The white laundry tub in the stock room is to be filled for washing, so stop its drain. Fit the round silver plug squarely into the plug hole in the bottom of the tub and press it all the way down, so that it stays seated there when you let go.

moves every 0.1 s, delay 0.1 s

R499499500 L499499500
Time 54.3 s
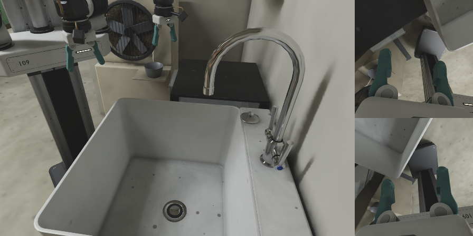C536 R435563402500600500420500440072e370474427 L488566467500600500420500440072e428468489

L505503496499499498500
L516508488497497496494
L528514480494495493500
L538519474492493491497
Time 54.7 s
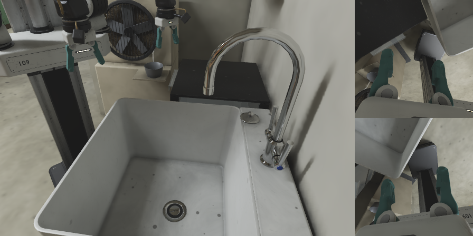C536 R435563402500600500420500440072e370474427 L494569463504600496422501437066e433469487

L543522470491492489500
L544522469491491488496
L544521469490491488500
L544521469490492488497
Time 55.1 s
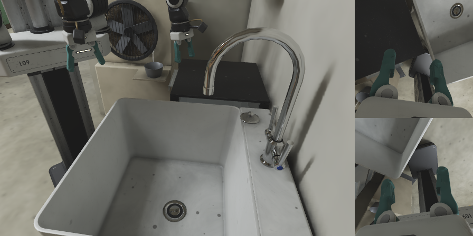C536 R435563402500600500420500440072e370474427 L512578450519597486430503429059e447476481

L545521469490492488500
L544521469490492488497
L545521469490491487500
L544521469491491487496
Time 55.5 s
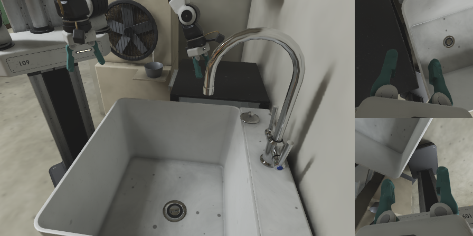C536 R435563402500600500420500440072e370473427 L530588438535591477439503421053e460487475

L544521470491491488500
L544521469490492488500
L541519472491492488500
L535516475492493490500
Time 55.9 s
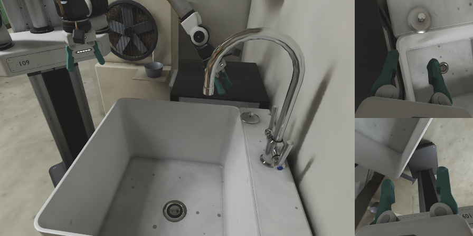C536 R435563402500600500420500440072e370473427 L547597425550582471449501414049e469502467

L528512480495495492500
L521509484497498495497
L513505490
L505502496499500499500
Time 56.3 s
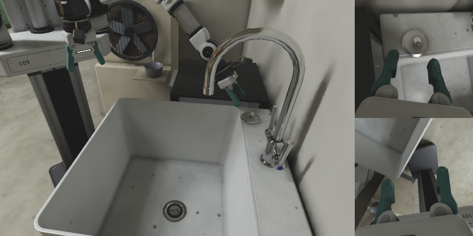C536 R435563402500600500420500440072e370473427 L557602419556577470453500412049e471513462

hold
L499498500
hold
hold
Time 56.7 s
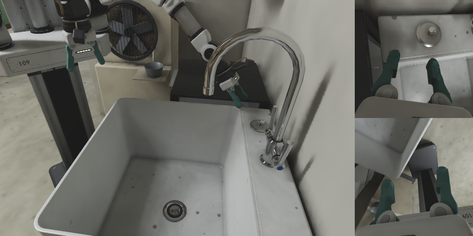C536 R435563402500600500420500440072e370473427 L557602418557577470453500412046e472514462

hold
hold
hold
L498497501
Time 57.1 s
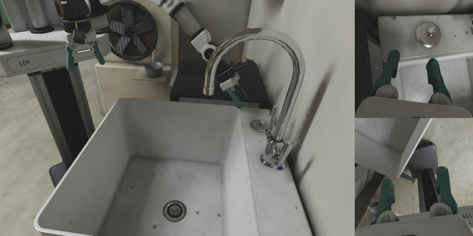C536 R435563402500600500420500440072e370473427 L557602418557577470453500412046e472514462

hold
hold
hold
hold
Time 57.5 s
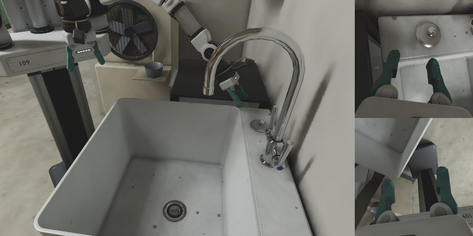C536 R435563402500600500420500440072e370473427 L557601419557576470453500412046e472513462

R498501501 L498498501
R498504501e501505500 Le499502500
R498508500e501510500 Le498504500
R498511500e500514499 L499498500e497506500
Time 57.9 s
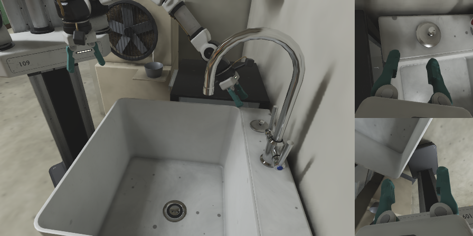C536 R435565403500600500420500440072e370475427 L557601419557576470453500412046e471514463

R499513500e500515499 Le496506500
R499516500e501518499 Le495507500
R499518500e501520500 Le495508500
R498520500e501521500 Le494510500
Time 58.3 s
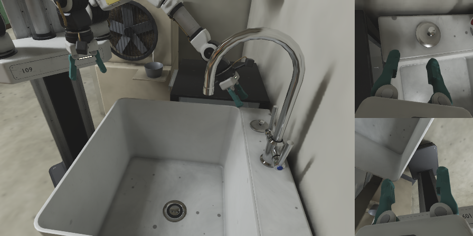C536 R435571402500600500420500440072e370482427 L557601419557576470453500412046e469516463

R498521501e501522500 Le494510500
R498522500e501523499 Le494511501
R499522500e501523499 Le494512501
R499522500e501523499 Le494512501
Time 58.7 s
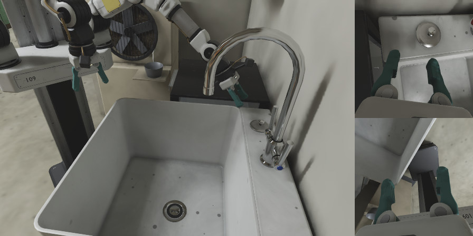C536 R435580402500600500420500440072e370491427 L557601419557576470453500412046e467520464

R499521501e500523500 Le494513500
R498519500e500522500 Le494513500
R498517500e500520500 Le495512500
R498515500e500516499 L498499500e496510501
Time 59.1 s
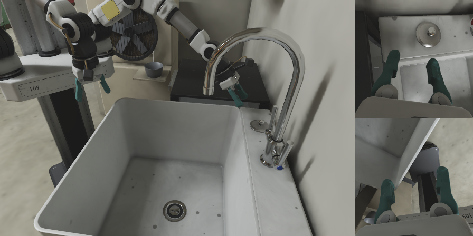C536 R435588402500600500420500440072e370499427 L557601419557577470453500412046e464524464

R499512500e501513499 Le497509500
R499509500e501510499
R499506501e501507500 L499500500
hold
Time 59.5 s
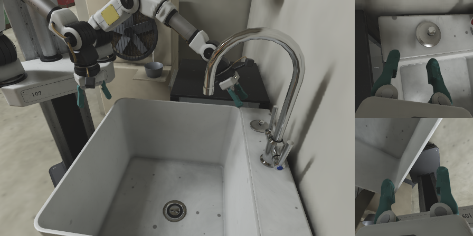C536 R435593402500600500420500440072e370503427 L557601419557577470453500412046e463527464

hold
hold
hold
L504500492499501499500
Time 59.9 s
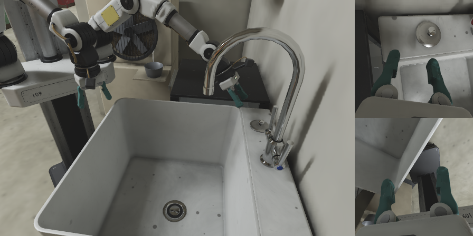C536 R435593403500600500420500440072e370503427 L557601419557576470453500412046e463527464

L510502482498502497500
L517506472498502495500
L521508468497502494500
L521510472497503494500
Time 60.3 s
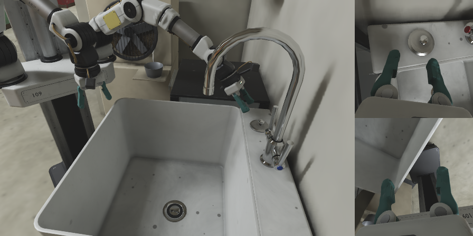C536 R435593403500600500420500440072e370504427 L563604409560573466451500413046e467537460

R498499500 L518511480
L513511488499501497500
L510510492
L508508495
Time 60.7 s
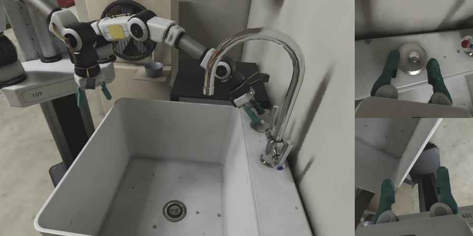C536 R435593403500600500420500440072e370503428 L569608403561570464449500414046e471550458

L506507497
hold
hold
L498498500
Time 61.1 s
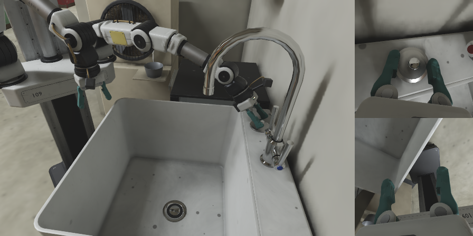C536 R435593402500600500420500440072e370503428 L571611402562570464449500414046e472556458

L498498500500500500460
L498499500500500500460
L499499501500500500460
hold
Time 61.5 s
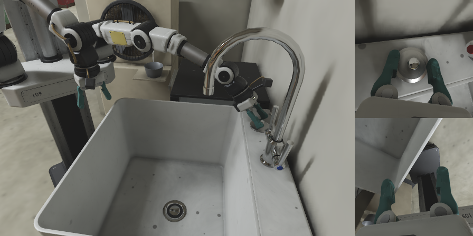C536 R435593402500600500420500440072e370503427 L571611401562570464449500414046e472557458

L498498501
L498498501500500499470
hold
L498498500
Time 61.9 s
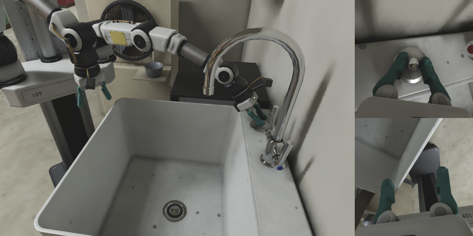C536 R435593402500600500420500440072e370503427 L572611402562570464449501414019e472556458

hold
hold
hold
hold
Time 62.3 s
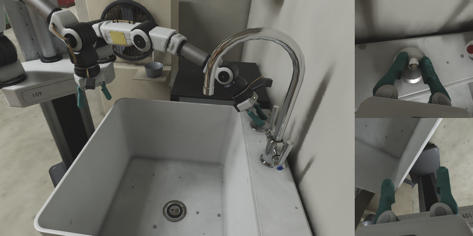C536 R435593402500600500420500440072e370503428 L571611401562570464449501414019e472556458

hold
L497498501
hold
hold
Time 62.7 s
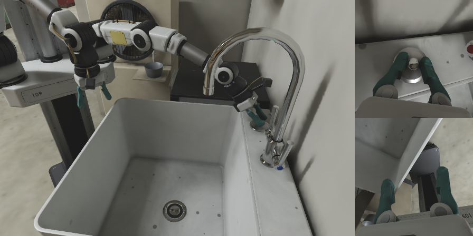C536 R435593402500600500420500440072e370503428 L571611402562569464449501414019e472555458

hold
hold
L497490500500501500500
L495481500499502500500
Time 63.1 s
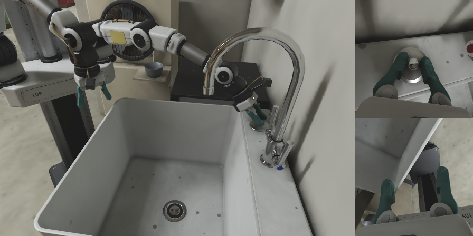C536 R435593402500600500420500440072e370503428 L571610401562570464449501414019e472555458

L489473499499503500500
L481471498500504500500
L465476494501505501500
L451486492501506501500
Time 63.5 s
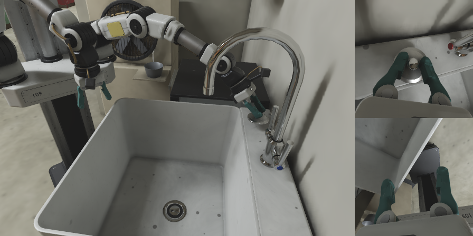C536 R435593403500600500420500440072e370503427 L564600401560569460444500417019e468540459

L443502490500506501500
L443517491500506500500
L448530491500506500500
L452536492500507501500
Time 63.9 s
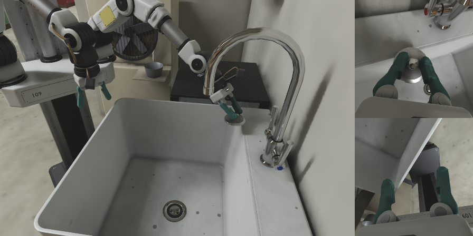C536 R435593402500600500420500440072e370504427 L543605397557569455438500422019e460527460

L455540492500507501500
L456542493500506501500
L458544493500506500500
L460544494500506500500
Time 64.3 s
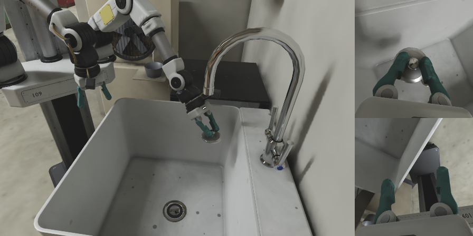C536 R435593402500600500420500440072e370503427 L526622394552569450431500427019e461529460

L461545494500507500500
L460545494500507500500
L461544493500506500500
L461543494500506500500
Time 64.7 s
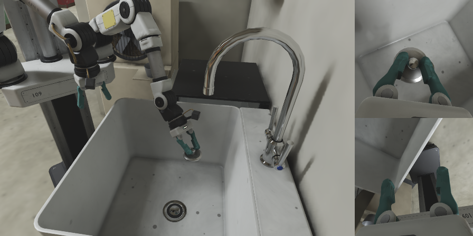C536 R435593402500600500420500440072e370503427 L511640392548569446425500434019e464537456

L461544494500506500500
L461544494500506500500
L462542494500506501500
L466538495500506500500
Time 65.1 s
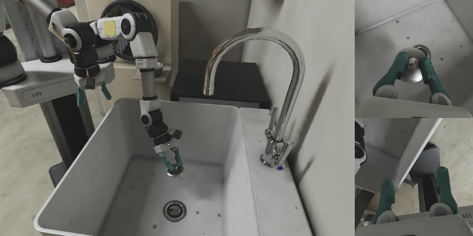C536 R435593402500600500420500440072e370503427 L496658389543570443420500440019e465550450

L471532496500505500500
L477524497500504500500
L486513499
L494504500
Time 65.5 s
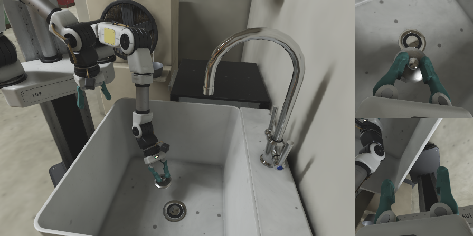C536 R435593402500600500420500440072e370503427 L486669388540570440417500444019e463559446

hold
hold
hold
hold
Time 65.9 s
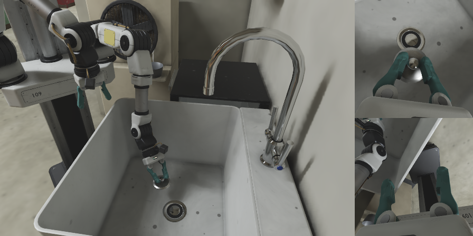C536 R435593402500600500420500440072e370503427 L486669388540570440417500444019e463559446

hold
L501499500
hold
hold
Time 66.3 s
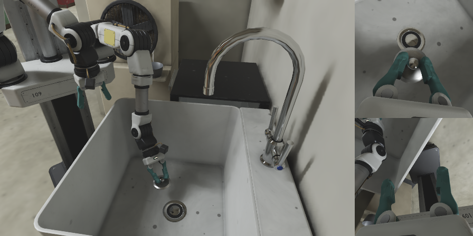C536 R435593402500600500420500440072e370503427 L487669388540570440417500444019e463559446

hold
L507505490
L515511480
L521519471
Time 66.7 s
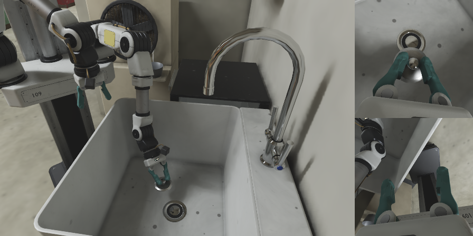C536 R435593402500600500420500440072e370503427 L490671384540570440417500444019e463563446

L523522468
L520523473
L514521481
L508519490
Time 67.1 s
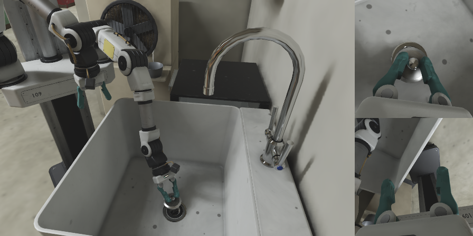C536 R435593402500600500420500440072e370503428 L498681373539570440417499444019e459579444

L504517494
L501513498
L500510499
L500508500
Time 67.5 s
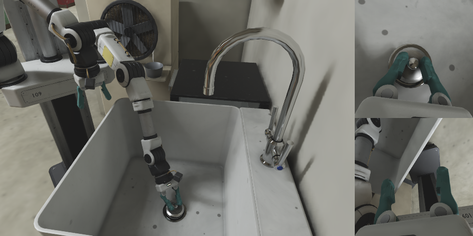C536 R435593402500600500420500440072e370503428 L499687371539570440417500444019e456588445

L500507500
hold
hold
hold
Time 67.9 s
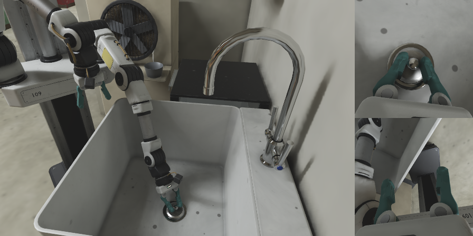C536 R435593403500600500420500440072e370503427 L499688371540569440417500444019e455591445

L499504501
L499505501
hold
hold
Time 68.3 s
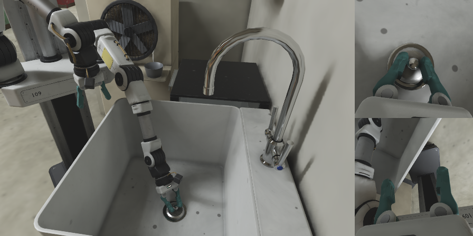C536 R435593403500600500420500440072e370504427 L499688371540569440417500444019e455592446

hold
hold
L498502501
L498500501500500501510
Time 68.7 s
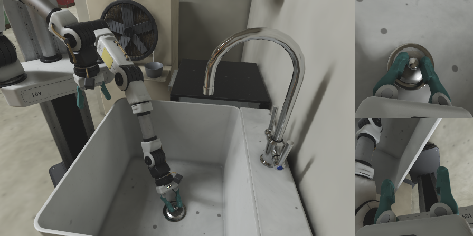C536 R435593402500600500420500440072e370504427 L499688371540569440417500444019e455591445

L498500501500500501509
hold
hold
R499499501 L499497501500500500504
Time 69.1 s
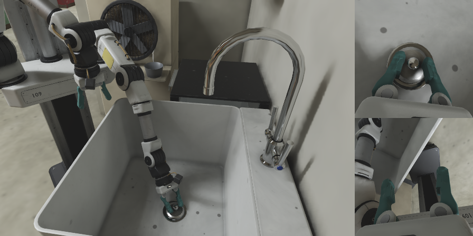C536 R435593402500600500420500440072e370504427 L499689371539570440417499444028e455591445

L497492504
L495485508500500500512
L492478512
L488474517500500500512
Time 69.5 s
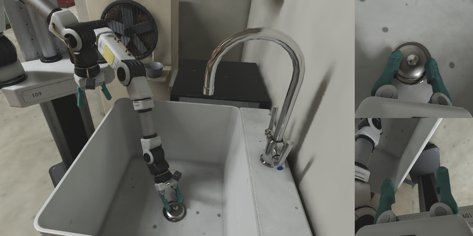C536 R435593402500600500420500440072e370504427 L497684374539570440417499444040e459582445

L484468523e514453502
L481463528500500500513e514448506
L478461531e511449510
L478462531500500500509e507453511
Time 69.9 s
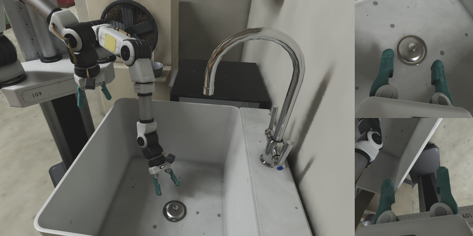C536 R435593402500600500420500440072e370504427 L490670385539569440417499444064e464562447

L481467528e503461510
L485474522e501471508
L491486513e500484505
Le500494502
